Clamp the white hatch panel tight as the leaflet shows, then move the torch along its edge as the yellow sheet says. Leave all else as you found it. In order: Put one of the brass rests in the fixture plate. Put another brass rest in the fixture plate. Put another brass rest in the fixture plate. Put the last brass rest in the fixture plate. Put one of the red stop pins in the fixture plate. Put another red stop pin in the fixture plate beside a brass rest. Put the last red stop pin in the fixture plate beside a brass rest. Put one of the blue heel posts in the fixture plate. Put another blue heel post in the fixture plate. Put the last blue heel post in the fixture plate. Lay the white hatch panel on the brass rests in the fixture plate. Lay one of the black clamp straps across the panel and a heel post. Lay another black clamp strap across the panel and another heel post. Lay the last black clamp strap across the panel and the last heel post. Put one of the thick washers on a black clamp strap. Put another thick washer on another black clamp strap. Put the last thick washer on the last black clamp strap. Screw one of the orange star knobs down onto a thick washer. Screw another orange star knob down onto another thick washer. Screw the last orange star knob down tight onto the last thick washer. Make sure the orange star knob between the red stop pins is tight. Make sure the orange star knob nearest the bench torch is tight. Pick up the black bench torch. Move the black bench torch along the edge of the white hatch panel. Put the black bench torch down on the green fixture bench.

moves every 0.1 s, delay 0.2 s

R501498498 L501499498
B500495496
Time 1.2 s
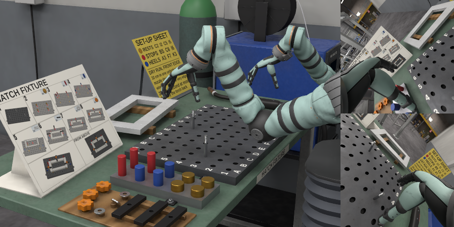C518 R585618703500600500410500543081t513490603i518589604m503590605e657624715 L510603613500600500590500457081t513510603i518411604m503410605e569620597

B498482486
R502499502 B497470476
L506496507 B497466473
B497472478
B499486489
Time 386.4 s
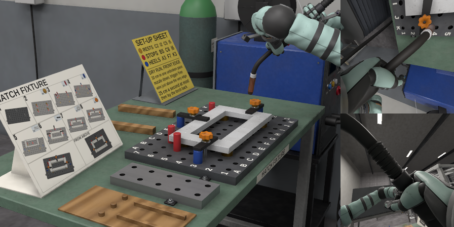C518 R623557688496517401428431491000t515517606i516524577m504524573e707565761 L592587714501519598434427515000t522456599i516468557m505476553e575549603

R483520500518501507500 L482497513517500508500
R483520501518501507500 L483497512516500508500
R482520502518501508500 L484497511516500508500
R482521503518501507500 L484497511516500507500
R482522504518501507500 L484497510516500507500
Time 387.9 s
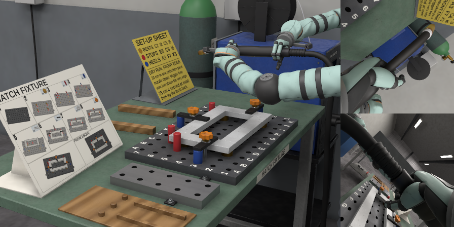C518 R594597695468580449454440434000t515517606i516524578m504524573e684563756 L562584731519440577467422447000t522456599i516468557m505476553e577599617

R499496501503500499500
hold
hold
L503500499
hold
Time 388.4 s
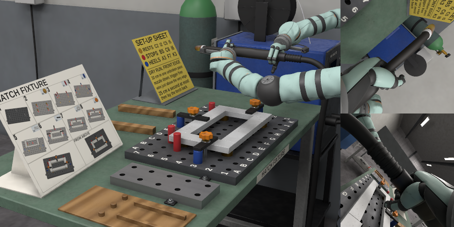C518 R590601697464583458456445429000t515517606i516524578m504524573e683563755 L559583732522433571469426440000t522456599i516468557m505476553e578601620

Lt501497499i499500495m500498497
Lt500499500i500500499m500500499
Lt500501500i500499500m500499500
Lt500501500m500498501
Lt500501500i500499500
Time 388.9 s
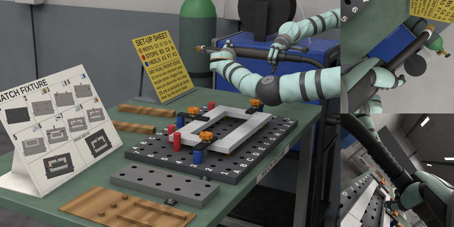C518 R590601697464583458456445429000t515517606i516524578m504524573e683563755 L559583732522433571469426440000t523457599i516468557m505476553e578601620

Lt500502500i500499500m500497500
L503500497t496516504i501494526m499487528
L501504492t496527505i502472544m499462545
L499511485t495533504i502450542m501436543
L495519476t494528502i502449523m501445525
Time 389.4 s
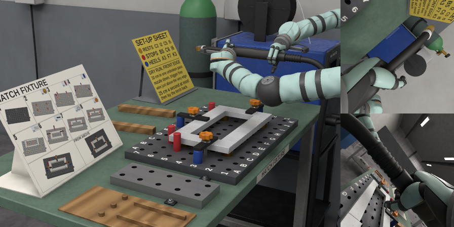C518 R590601697464583458456445429000t515517606i516524578m504524573e683563755 L559583732522433571469426440000t522462601i518469562m504475560e578601620

L493524469t494519500i503475505m501472507
L493526465t495511500i501494500m500497501
R502495500 L495521465500501501500i500501500
R504496503502500498500 L499509466499503506500
R505497509503500497500 L503497466499505511500t500501499i500499500
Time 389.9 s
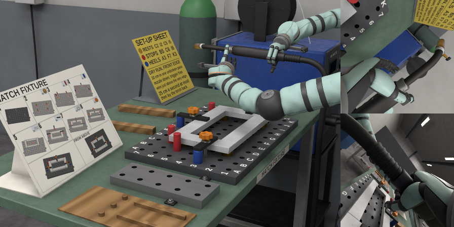C518 R590601698464583458456445429000t514517606i516524578m504524573e682563755 L556595719520434572469426440067t514499605i520421605m505417605e577609607

R507498515504500496500 L506489465499506514500m501500500
R510499521505500495500 L507484465498507516500
R511500529507499494500 L508480465498508518500t500501500
R513503535509499492500 L509479465498508518500m500499500
R514504540510499490500 L509479465498508517500e494473475
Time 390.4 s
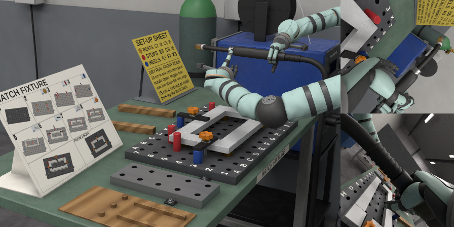C518 R592603704468587462454450426000t514517606i516524578m504524573e685560755 L558595700538442572480419445069t513501604i520420605m506420605e573607590

R515504543511499490500e499487496 L508480468498507515500e496475479
R516504544511499490500e496489496 L506485477499505511500
R515505543512498489500e493492495 L504490486500504507500
R514507542513498488500e489492493 L503494493500502504500
R513509538513498488500
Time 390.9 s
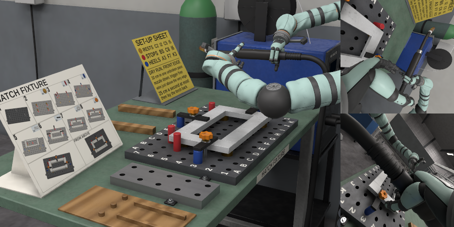C518 R600608727483596476450470419000t515517606i516524578m504524573e688555755 L562587684561459568497414450070t513502605i520420605m506419605e571595577

R511510532513498489500
R510513527511499491500
R510517523507500494500i499494492
R509521520i499494490
R507525515i499494489
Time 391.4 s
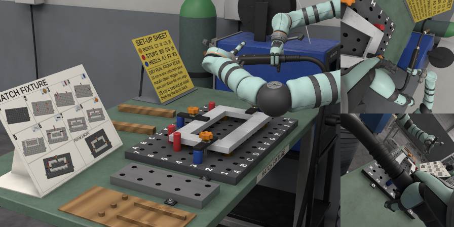C518 R606617748502600495450497414000t515517606i516524577m504524573e683554753 L562586682563461567499413450070t513502605i520420605m506419605e571594575

R505526510i500494489
R504523504i499494489
R502516500i499494489
R502508498
R502502498
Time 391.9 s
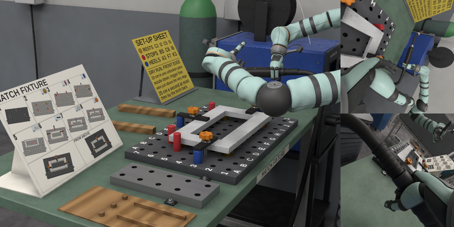C518 R609633756504600497449500414000t515517606i516524575m504524572e681564754 L562586683563461567499413450070t513502605i520420605m506419605e571594576

hold
hold
hold
hold
hold
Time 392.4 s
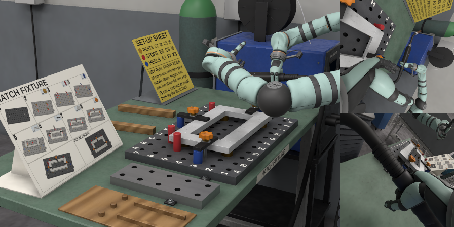C518 R609637756504600498449500414000t515517606i516524574m504524572e680566755 L562586682563461567499413450070t513502605i520420605m506419605e571594575

R502498498500499500500
R504503498500498499500
R506510498500496498500
R508515498499495497500
R508518497499495497500
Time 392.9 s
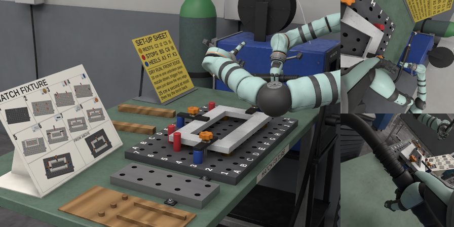C518 R610639756505600497451500413000t515517606i516524574m504523572e680567755 L562586682563461567499413450070t513502605i520420605m506419605e571594576

R506517498500495497500
R505514498
R503512498
R502508498
R502504499
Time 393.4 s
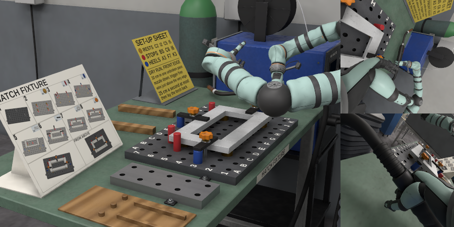C518 R612650756510599495458500409000t515517606i516524574m504523572e676575753 L562586683563461567499413450070t513502605i520420605m506419605e571594576

R501499499
hold
hold
hold
Ri500501507m500504511
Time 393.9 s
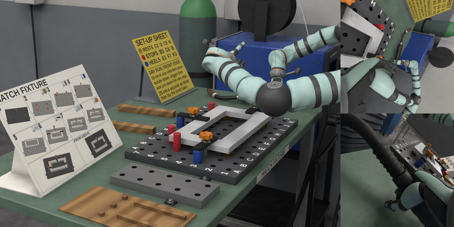C518 R613655756510599496458500409000t515517606i516524574m504523572e675578753 L562586682563461567499413450070t513502605i520420605m506419605e571594575

Ri501509512m500509514
Ri502510513m500509514
Rt500506500i501513512m500512513
Rt501509499i499514510m500514512
Rt501511499i498516509m500515511
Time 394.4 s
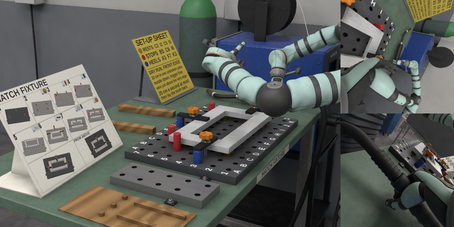C518 R613655756510599496458501409000t515522606i517532586m504532586e675578753 L562586682563461567499413450070t513502605i520420605m506419605e571594576

Rt501513498i501512507m500517509
Rt501512498i503502504m499514507
hold
Rt501508498i501491501m500492502
Rt500511497m501490501
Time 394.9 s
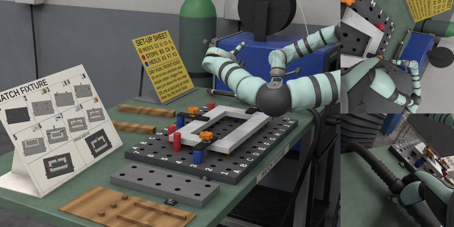C518 R613655756510599496458501409011t517532605i517556602m504555603e675578753 L562586682563461567499413450070t513502605i520420605m506419605e571594576

Rt500512497i500491501m501490502
Ri500491500m501490500
R501494498499500500500i500491500m500490500
R502498498t500509498i499494500m500494500
Rt500503499i499498499m500499499
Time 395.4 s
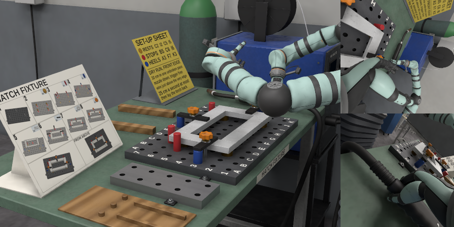C518 R613655756510599497458501409014t518530606i519557606m505555609e675578753 L562586682563461567499413450070t513502605i520420605m506419605e571594576

R502498499t500501499i500500498m500502498
Rt500501499i500501498m500503498
Rt500501499i500502499m500503499
Rt500500499i500502500m500503500
Rt499493499i500506500m500505499
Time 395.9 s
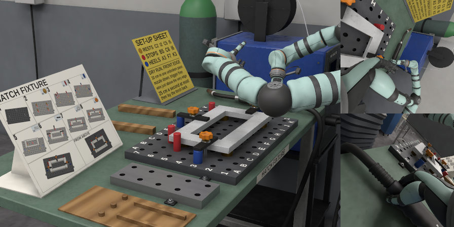C518 R613655755510599496458500409018t518527606i519559606m505556608e675579753 L562586682563461567499413450070t513502605i520420605m506419605e571594576

Rt497486498i499512499m499509497
Rt495480497i499518499m498513496
Rt496482498i499518499m498516495
Rt498484499i499513500m499515498
Rt499491500i500507500m500508500
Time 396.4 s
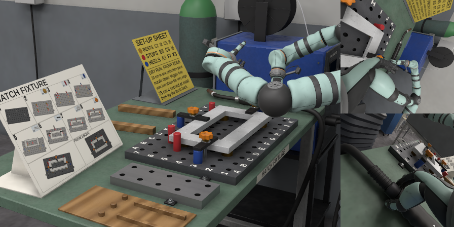C518 R613655755510599496458500409035t516518605i519568605m505565607e675578753 L562586682563461567499413450070t513502605i520420605m506419605e571594576

Rt500495501i500502501m500502502
Ri500498500
R502496499i500496500
R502491499i500495500
R501483499
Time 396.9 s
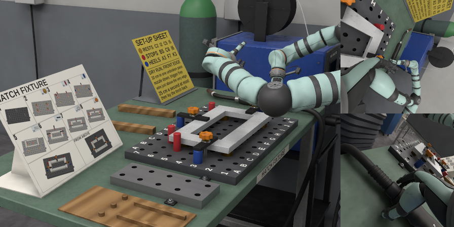C518 R613655755510599496458500409069t513500604i518584606m503579605e675579753 L562586682563461567499413450070t513502605i520420605m506419605e571594576

R501472499
R503462497
R507456491e512469501
R512455484e517467502
R517458478e522468502 Le500500502
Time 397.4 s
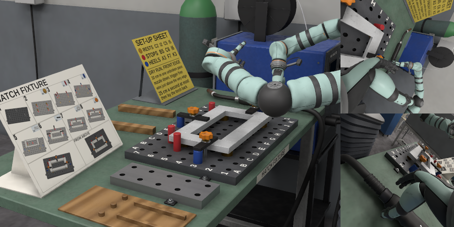C518 R613646755510599496458501409067t513500605i518579606m503579605e678571754 L562586682563461567499413450070t513502605i520420605m506419605e571594576

R519463475
R518466475
R516473479
R511482486
R506489492
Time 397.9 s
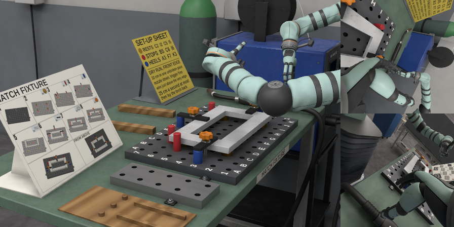C518 R620624745510599497458501409067t513500605i518579606m503579605e691553755 L562586682563461567499413450070t513502605i520420605m506419605e571593576

R503495496
hold
hold
hold
hold
hold
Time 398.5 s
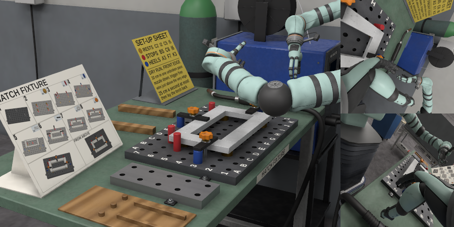C518 R624618740510599496458500409067t513500605i518579606m503579605e695550755 L562586682563461567499413450070t513502605i520420605m506419605e571593576

R501499501
hold
hold
hold
hold
hold
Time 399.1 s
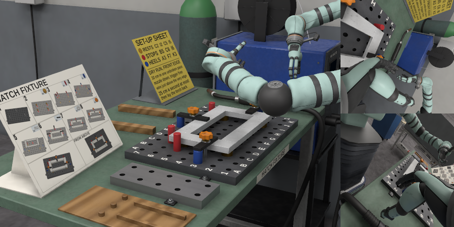C518 R624618740510599496458500409067t513500605i518579606m503579605e695550755 L562586682563461567499413450070t513502605i520420605m506419605e571593576

hold
hold
hold
hold
hold
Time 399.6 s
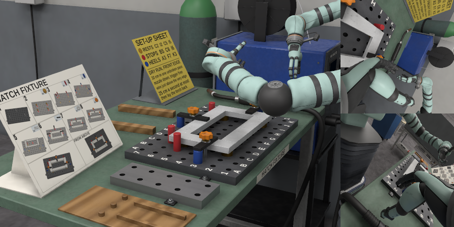C518 R624618740510599496458500409067t513500605i518579606m503579605e695550755 L562586682563461567499413450070t513502605i520420605m506419605e571593576

done
